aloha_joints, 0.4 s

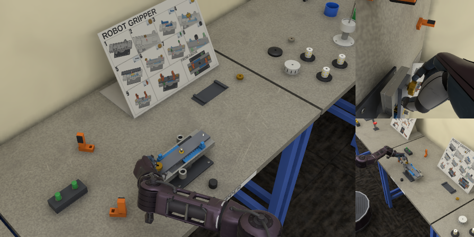R joints 73 26 -83 70 14 -62 14, 708 -186 76, 41 -71 -58, 87 50 0, 20, tips 13 17 104, 13 63 106, 5 36 63, -8 33 55, -18 33 50. Torso joints 645. Base. Camera -40 79 1046, 66 -29 -70, -40 -92 0
[1.271, 0.460, -1.446, 1.227, 0.240, -1.081, 0.248, 0.25, 0.013, 0.017, 0.104, 0.013, 0.063, 0.106, 0.005, 0.036, 0.063, -0.008, 0.033, 0.055, -0.018, 0.033, 0.050, 0.645, 0.000, 0.000, 0.000]

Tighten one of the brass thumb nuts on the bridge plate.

[1.282, 0.500, -1.465, 1.245, 0.257, -1.059, 0.253, 0.24, 0.012, 0.016, 0.104, 0.012, 0.061, 0.105, 0.005, 0.036, 0.063, -0.008, 0.033, 0.055, -0.018, 0.033, 0.050, 0.645, 0.000, 0.000, 0.001]
